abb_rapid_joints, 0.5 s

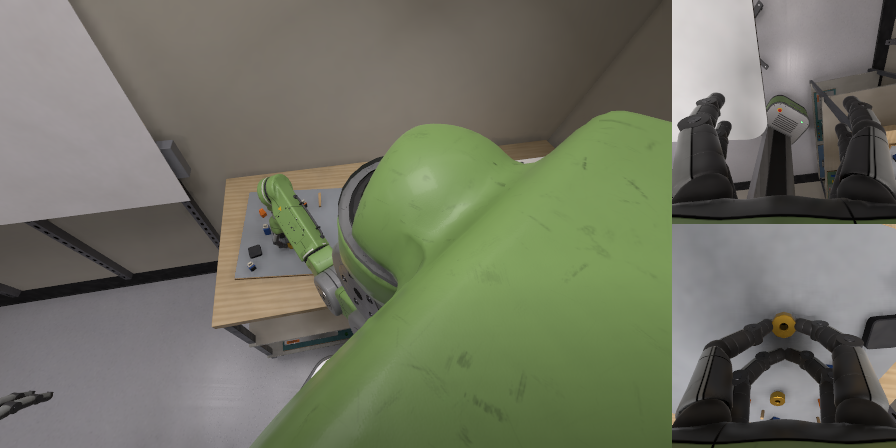R joints 22 -10 48 65 134 128 61, 460 -349 36, 0 -1 -100, 62 78 -1, 21, tips 19 -18 146, 18 19 146, -18 6 142, -18 -5 141. L joints 16 -2 72 48 107 163 -148, 515 322 201, 0 0 -100, 52 -85 0, 126, tips 18 74 147, 18 -74 147, -18 -74 147, -18 74 147. Torso joints 809. Base. Head -56 55. Camera 74 -60 784, 32 -48 -82, -83 -56 0
T_ROB_R: MoveAbsJ [21.6,-10.4,47.9,65.0,133.9,128.1,61.0], vmax, fine, tool0;
T_ROB_R: g_MoveTo 21.1;
T_ROB_R: Set_thumb [18.6,-18.4,145.8];
T_ROB_R: Set_index [18.4,18.7,146.0];
T_ROB_R: Set_middle [-18.4,6.1,141.6];
T_ROB_R: Set_ring [-18.4,-5.3,141.4];
T_ROB_L: MoveAbsJ [16.2,-2.4,72.1,48.3,107.1,162.7,-147.9], vmax, fine, tool0;
T_ROB_L: g_MoveTo 126.1;
T_ROB_L: Set_thumb [18.4,74.0,146.6];
T_ROB_L: Set_index [18.4,-74.1,146.5];
T_ROB_L: Set_middle [-18.4,-74.1,146.5];
T_ROB_L: Set_ring [-18.4,74.1,146.5];
Set_torso [808.6];
Set_base [0.0,0.0,0.0];
Set_head [-56.1,55.0];

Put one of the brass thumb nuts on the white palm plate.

T_ROB_R: MoveAbsJ [32.5,-15.6,60.7,61.1,130.1,134.4,20.2], vmax, fine, tool0;
T_ROB_R: g_MoveTo 6.4;
T_ROB_R: Set_thumb [18.6,-1.5,138.8];
T_ROB_R: Set_index [18.4,-6.1,135.7];
T_ROB_R: Set_middle [-18.4,-4.1,136.5];
T_ROB_R: Set_ring [-18.4,5.0,136.7];
T_ROB_L: MoveAbsJ [16.2,-2.5,72.2,48.3,107.1,162.7,-147.9], vmax, fine, tool0;
Set_base [0.1,0.0,0.0];
